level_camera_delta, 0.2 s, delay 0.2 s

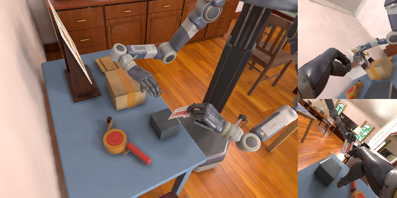R 49 623 649, 37 87 -33, 64 -50 -59, 96, tips 15 -12 123, 21 105 124, 4 106 126, -13 107 122, -28 104 102. L 213 585 507, -74 47 49, 41 88 -23, 0, tips 15 -42 124, 23 -52 126, 6 -53 125, -10 -43 56, -22 -42 51. Base. Camera 825, 5 72 69, 100 -7 0

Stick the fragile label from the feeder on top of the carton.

R500500499500500500500t500500500i500500501m499500500r500500500 L500500500500500500500t500490496i499507498m500506497r500501500l501500500 B515474435
